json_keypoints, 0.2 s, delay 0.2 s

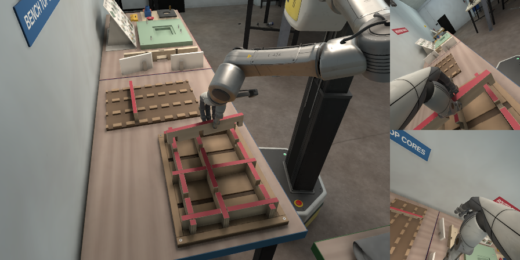R 597 -109 1356, 0 0 -100, 100 0 0, 104, tips 9 -10 133, 25 112 135, 7 113 135, -11 113 131. L 413 416 971, 2 1 -100, -34 94 0, 10, tips 16 -37 134, 25 -63 135, 6 -62 135, -12 -61 131. Base. Camera 428 1145 1526, 5 -78 -63, -100 -6 -1
{"right": {"points": [597.3, -109.3, 1476.2, 535.2, -109.5, 1356.4, 658.9, -109.5, 1356.1], "thumb": [8.8, -10.0, 133.1], "index": [24.9, 112.2, 134.9], "middle": [6.5, 112.7, 135.3], "ring": [-11.4, 113.1, 131.3]}, "left": {"points": [410.2, 414.7, 1091.2, 407.7, 429.6, 971.2, 417.8, 401.6, 971.2], "thumb": [16.3, -36.6, 134.1], "index": [25.0, -62.8, 135.3], "middle": [6.4, -62.3, 135.1], "ring": [-11.8, -61.4, 131.4]}, "base": [0.0, 0.0, 0.000]}

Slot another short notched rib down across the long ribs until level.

{"right": {"points": [597.1, -109.4, 1476.3, 535.0, -109.4, 1356.5, 658.7, -109.4, 1356.2]}, "left": {"points": [402.6, 445.5, 1072.7, 402.1, 455.4, 952.7, 406.6, 435.9, 952.7], "thumb": [17.2, -57.5, 126.2], "index": [22.7, -51.2, 131.3], "middle": [5.8, -56.4, 133.0], "ring": [-11.5, -58.4, 130.5]}, "base": [0.2, 0.0, 0.000]}
